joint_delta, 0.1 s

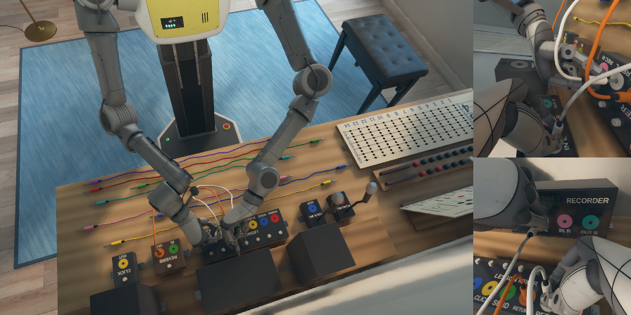R joints 27 13 -26 78 32 -48 42, 717 -61 86, -1 61 -79, 100 -3 -4, 1, tips 16 38 134, 17 62 136, 7 48 67, -12 46 60. L joints 55 27 -79 70 12 -10 2, 787 -13 155, 74 -6 -67, -2 99 -11, 2, tips 17 -39 134, 17 -64 135, 7 -49 68, -11 -46 60. Torso joints 854. Base. Camera 947 -97 1074, -44 16 -88, 28 96 4

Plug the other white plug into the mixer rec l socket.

R500498499489502508495499t502519493i503482493m500500500 L507496494484509510499498t500493498i501507498m500500500r500501501 B500500500
